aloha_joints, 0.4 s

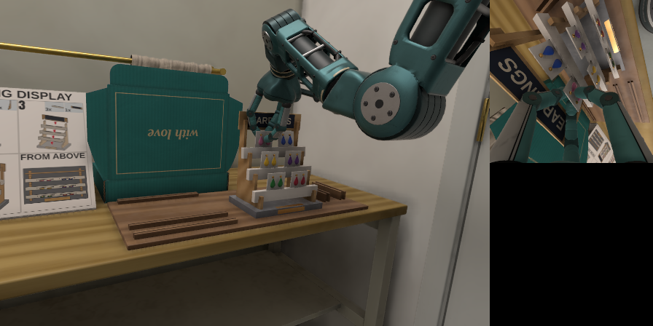R joints -12 16 109 -38 -84 -117, 562 25 186, 39 4 -92, -54 82 -20, 13, tips 0 -15 152, 13 8 153, -13 7 152. Torso joints 748. Base. Camera -99 390 254, 89 -42 -19, -42 -91 6
[-0.207, 0.275, 1.907, -0.670, -1.466, -2.040, 0.09, 0.000, -0.015, 0.152, 0.013, 0.008, 0.153, -0.013, 0.007, 0.152, 0.748, 0.000, 0.000, 0.000]

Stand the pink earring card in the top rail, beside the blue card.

[-0.209, 0.262, 1.925, -0.671, -1.471, -2.043, 0.09, 0.000, -0.015, 0.152, 0.013, 0.008, 0.153, -0.013, 0.007, 0.152, 0.748, 0.000, 0.000, 0.000]
